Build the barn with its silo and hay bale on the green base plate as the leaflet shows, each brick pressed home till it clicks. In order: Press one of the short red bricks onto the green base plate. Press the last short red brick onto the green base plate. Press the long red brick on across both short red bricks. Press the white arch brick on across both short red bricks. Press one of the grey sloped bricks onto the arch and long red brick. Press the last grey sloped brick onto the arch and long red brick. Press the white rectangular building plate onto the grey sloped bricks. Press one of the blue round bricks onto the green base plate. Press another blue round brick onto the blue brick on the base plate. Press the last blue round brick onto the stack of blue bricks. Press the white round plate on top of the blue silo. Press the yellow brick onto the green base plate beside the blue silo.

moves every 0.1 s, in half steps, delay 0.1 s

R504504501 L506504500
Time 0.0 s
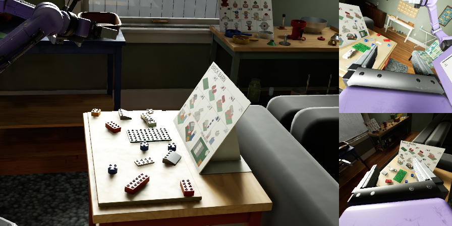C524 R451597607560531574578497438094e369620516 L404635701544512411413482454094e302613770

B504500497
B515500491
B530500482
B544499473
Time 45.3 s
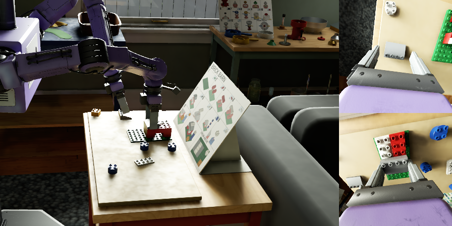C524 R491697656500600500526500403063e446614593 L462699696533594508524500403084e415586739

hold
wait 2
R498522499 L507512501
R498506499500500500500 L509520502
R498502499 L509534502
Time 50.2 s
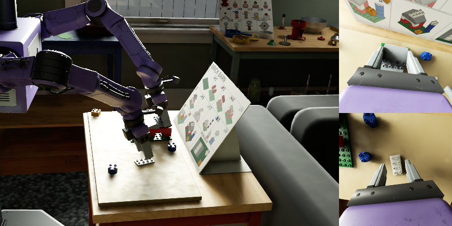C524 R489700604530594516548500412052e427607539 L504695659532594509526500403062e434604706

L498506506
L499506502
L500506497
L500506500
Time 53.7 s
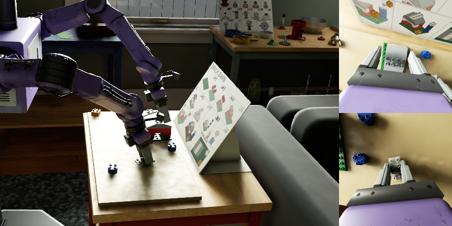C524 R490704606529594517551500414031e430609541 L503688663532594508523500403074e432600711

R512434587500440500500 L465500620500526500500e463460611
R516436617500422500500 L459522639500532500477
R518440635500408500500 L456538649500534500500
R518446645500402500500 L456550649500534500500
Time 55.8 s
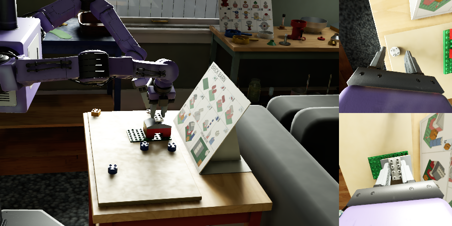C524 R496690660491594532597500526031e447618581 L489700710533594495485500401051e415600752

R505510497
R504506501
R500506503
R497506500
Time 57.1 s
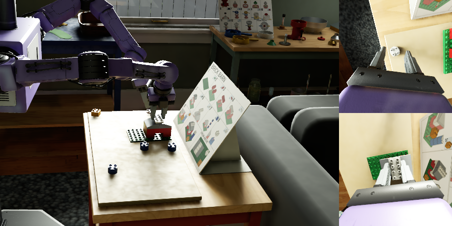C524 R497691659492594533597500525031e447619581 L488700710533594495485501401051e415600752

hold
hold
hold
hold
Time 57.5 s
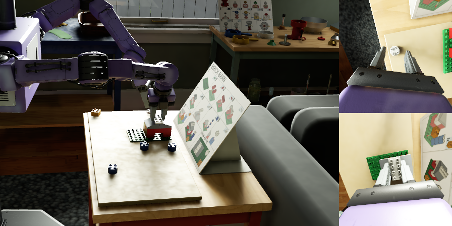C524 R497692660492594532597500525031e448620582 L488700710533594495485501401051e415600752

R500520500499500502500
R500506500500500500500
R500502500
R500502500500500500512 L503504500
hold
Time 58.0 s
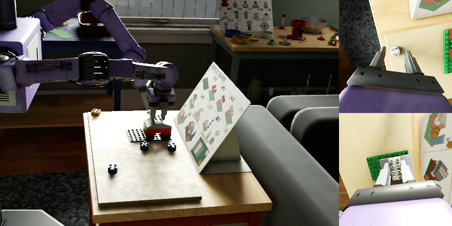C524 R497692660492594532597500525031e447619581 L489700710533594495485500401051e415600752

hold
hold
R498500499
R498490499
R502478494500506500500
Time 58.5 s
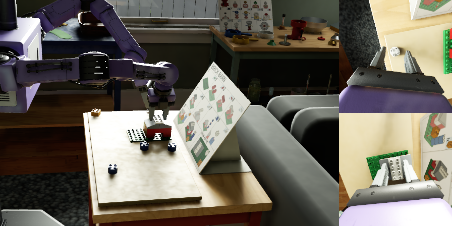C524 R497691659492594532597500525043e447619581 L489700710533594495485500401051e415600752

R511468478500522500500
R524470454500544500500
R537484426500570500500e484464436
R547506406500592500509
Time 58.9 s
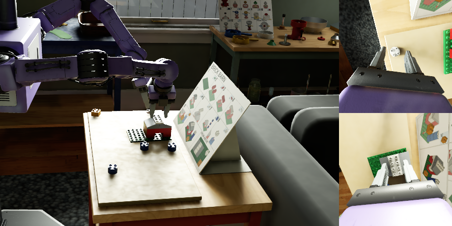C524 R499687656496594533599500511043e446615575 L489700710533594495485500401051e415600752

R553524393503604500500
R554538391503608500500
R548550401503598500500
R541554419500582500500
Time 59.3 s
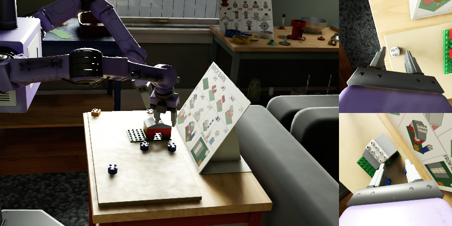C524 R507690639514594531591500458052e443612565 L489700710533594495485500401051e415600752

R527552444500554500500
R516544469500532500500
R506530487
hold
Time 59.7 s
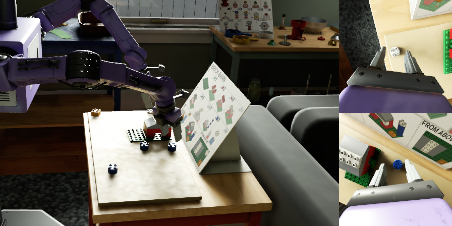C524 R511698631523594526574501433052e443614563 L489700710533594495485500401051e415600752

hold
hold
hold
R500510500
R500518500
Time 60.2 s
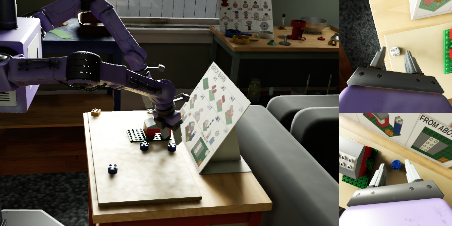C524 R512699630523594525573500432052e443614563 L489700710533594495485500401051e415600752

R502530501
R504540501
R504540501
R503532503
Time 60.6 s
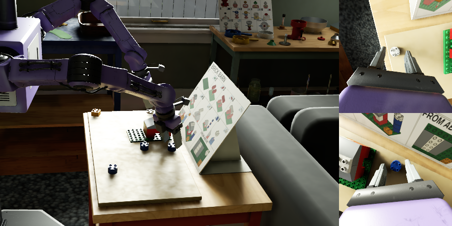C524 R512704631523594525573500432052e444617564 L489700710533594495485500401051e415600752

R502520501
R502510501498500499466
hold
hold
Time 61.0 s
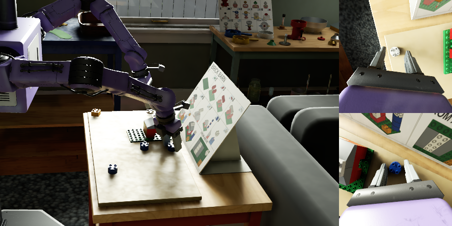C524 R512706631523594525573500432031e445618565 L489700710533594495485500401051e415600752

hold
R499502502
R497492500
R493476502
R478452507
R459432517500502500500e482440487
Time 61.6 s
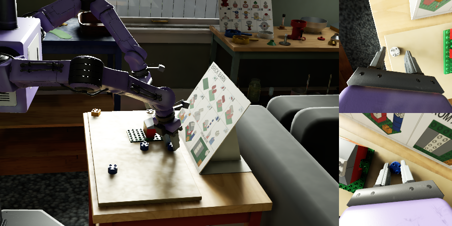C524 R512704631523594525573500432031e444616564 L489700710533594495485500401051e415600752

R428422528e473424482
R406424535500504503500e468418483
R390446542
R381478546500504503500
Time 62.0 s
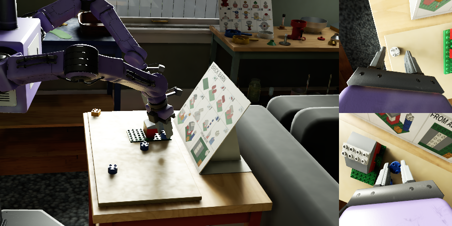C524 R501692635524594525572500431031e440605562 L489700710533594495485500401051e415600752

R381518546500504500500
R386548544500504500500
R407562534
R434562525
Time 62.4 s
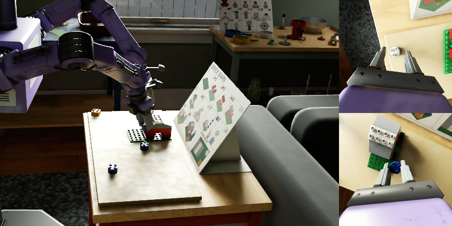C524 R483694642525594524571499429031e439600565 L489700710533594495485500401051e415600752

R461550514
R481538507
hold
hold
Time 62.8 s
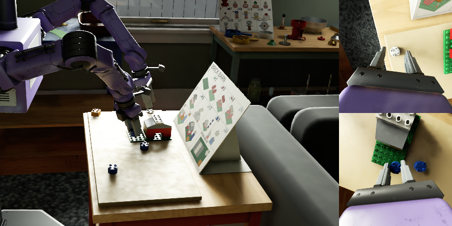C524 R476702644524594524570500429031e440602567 L489700710533594495485500401051e415600752

R500504500
hold
hold
R498508499500502500500
R498512499
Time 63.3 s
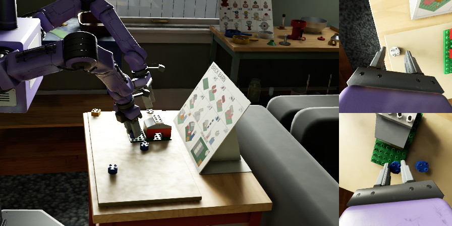C524 R476702644524594524570500429031e441602567 L489700710533594495485500401051e415600752

R501514498500502500500
R507510498500502500500
R504506501
R497504503
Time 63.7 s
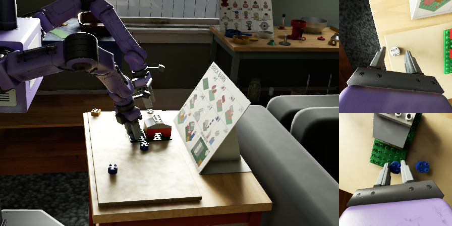C524 R477704644525594524570500428031e441603568 L489700710533594495485500401051e415600752

R497504500
R498506496
R501506498
R502506501
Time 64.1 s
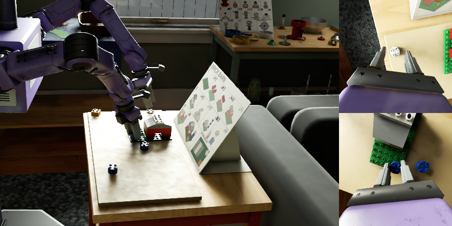C524 R477704644525594524569500428031e441603568 L489700710533594495485500401051e415600752

R502508501
R500510500
R500518500
R500526500499500502500
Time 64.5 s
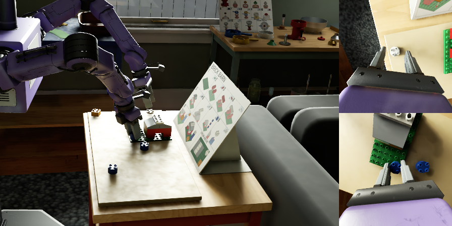C524 R477704644525594524569500428031e441603568 L488700710533594495485500401051e415600752

R500530500497500503500
R500528500
R500530500
hold
